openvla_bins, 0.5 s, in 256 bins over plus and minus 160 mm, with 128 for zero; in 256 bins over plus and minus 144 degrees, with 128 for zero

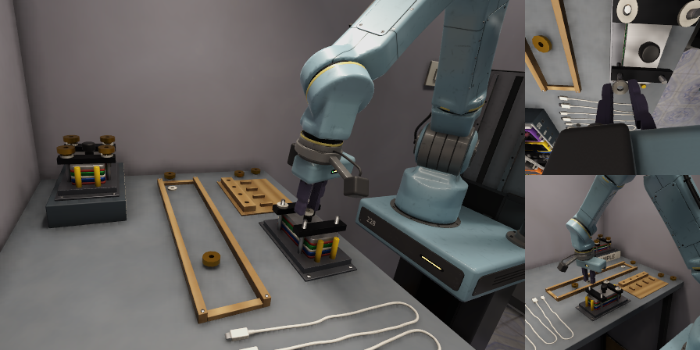R 66 50 493, -17 89 42, 77 -14 62, 21. Camera 318, 11 -93 -34

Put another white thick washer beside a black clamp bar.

127 139 133 128 128 128 44
